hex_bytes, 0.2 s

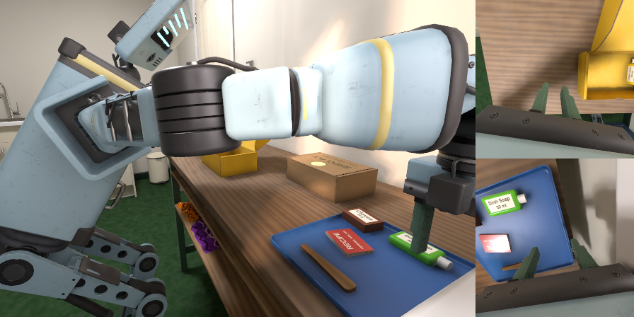R 260 207 253, 0 100 -1, 37 -1 -93, 62. L -148 116 1144, 16 98 7, 20 4 -98, 24. Base. Camera 297, -1 26 96, 100 3 0

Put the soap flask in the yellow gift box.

8537A88057FF80272B6F3800800800800800800C80800800800
